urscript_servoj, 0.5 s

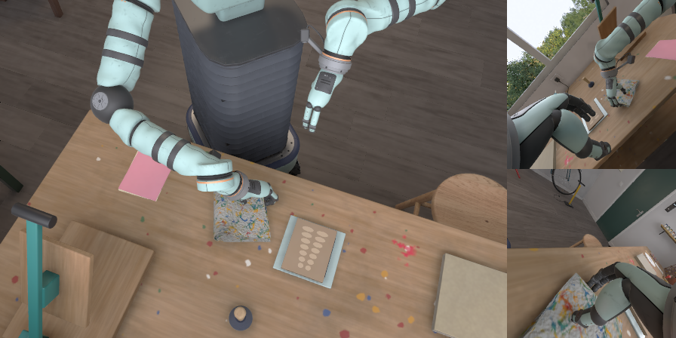R joints 45 47 -38 86 100 -73 -21, 527 -190 15, 0 -3 -100, 34 94 -3, 43, tips 13 10 105, 17 65 105, 4 66 105. L joints 93 44 -73 112 85 -73 70, 470 -30 213, 0 0 -100, -71 71 0, 48, tips 12 -9 104, 18 -69 105, 3 -70 105. Torso joints 217. Camera 888 -377 968, -41 20 -89, 42 91 1
servoj([0.7770, 0.8238, -0.6679, 1.5022, 1.7453, -1.2670, -0.3730]) # right
rq_move(118) # right
set_thumb([0.013, 0.010, 0.105]) # right
set_index([0.017, 0.065, 0.105]) # right
set_middle([0.004, 0.066, 0.105]) # right
servoj([1.6218, 0.7658, -1.2665, 1.9519, 1.4791, -1.2769, 1.2188]) # left
rq_move(104) # left
set_thumb([0.012, -0.009, 0.104]) # left
set_index([0.018, -0.069, 0.105]) # left
set_middle([0.003, -0.070, 0.105]) # left
set_torso([0.217])

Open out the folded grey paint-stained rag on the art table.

servoj([0.7747, 0.8223, -0.6670, 1.5000, 1.7453, -1.2646, -0.3779]) # right
rq_move(142) # right
set_thumb([0.013, 0.009, 0.105]) # right
set_index([0.018, 0.056, 0.106]) # right
set_middle([0.004, 0.058, 0.105]) # right
servoj([1.6228, 0.7655, -1.2665, 1.9515, 1.4800, -1.2776, 1.2191]) # left
set_thumb([0.012, -0.009, 0.105]) # left
set_index([0.018, -0.070, 0.106]) # left
